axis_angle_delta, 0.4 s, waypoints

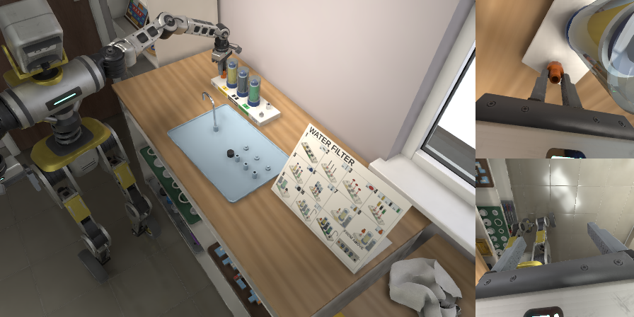R 288 -283 298, 0 0 -100, 0 -100 0, 110. L 51 774 70, 0 0 -100, 19 -98 0, 24. Base. Camera 1129 -305 1111, -45 50 -74, 74 67 0

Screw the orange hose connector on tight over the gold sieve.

right position: 0.0 0.0 0.0
left position: 0.0 -0.1 0.0; rotation: 0.00 0.00 1.00 14.1; gripper: 0.7
base: 0.0 0.0 0.0
